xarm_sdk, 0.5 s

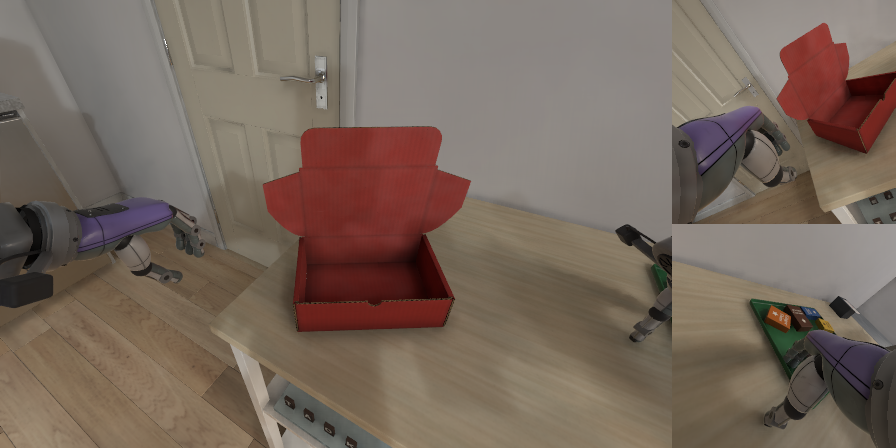R 550 -475 779, 0 -1 -100, 27 -96 1, 79, tips 15 0 124, 21 95 125, 4 93 125, -13 93 122. L 470 260 914, 28 -15 -95, -91 27 -31, 26, tips 15 -26 125, 21 -67 125, 4 -67 125, -12 -68 121. Base. Camera 205 12 1198, 80 11 -60, 13 -99 0
right.set_servo_cartesian([549.7, -475.1, 778.8, 179.2, -0.1, 15.4])
right.set_gripper_position(701)
right.move_thumb(14.6, -0.1, 124.2)
right.move_index(20.6, 95.0, 125.4)
right.move_middle(3.9, 93.1, 124.9)
right.move_ring(-12.6, 93.4, 121.6)
left.set_servo_cartesian([470.2, 260.4, 913.6, -162.0, -3.6, -107.4])
left.set_gripper_position(234)
left.move_thumb(15.3, -25.9, 124.6)
left.move_index(20.8, -67.3, 125.4)
left.move_middle(4.4, -67.3, 125.1)
left.move_ring(-12.5, -68.0, 121.5)
base.move(0.0, 0.0, 0.0)

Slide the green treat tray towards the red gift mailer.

right.set_servo_cartesian([551.5, -413.8, 778.6, 179.0, -0.1, 24.0])
right.set_gripper_position(692)
right.move_thumb(14.7, 0.0, 124.2)
right.move_index(21.6, 92.0, 125.4)
right.move_middle(3.9, 93.3, 124.9)
right.move_ring(-12.6, 93.6, 121.6)
left.set_servo_cartesian([470.1, 260.5, 913.6, -162.0, -3.6, -107.4])
left.move_thumb(15.9, -25.4, 124.1)
left.move_index(20.7, -67.4, 125.3)
left.move_middle(4.4, -67.2, 125.2)
